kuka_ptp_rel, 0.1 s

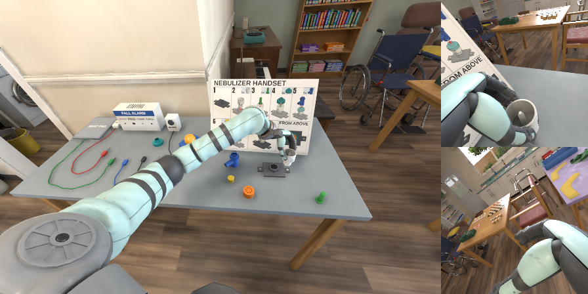R joints -49 91 90 144 -148 93 -42, 385 -387 410, 93 27 -23, 21 -94 -28, 81, tips 13 -10 103, 18 89 104, 3 90 105. L joints 56 33 -30 81 84 -74 51, 605 65 100, -15 -49 -86, -96 29 0, 35, tips 12 -12 104, 17 -60 105, 3 -60 105. Torso joints 242. Base. Head 30 36. Camera 134 43 533, 61 40 -68, 50 -86 -6

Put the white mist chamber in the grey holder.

L: PTP_REL {A1 0.55, A2 0.14, A3 0.68, A4 -2.74, A5 5.13, A6 -1.99, A7 -6.43}
L: GRIP(20.6)
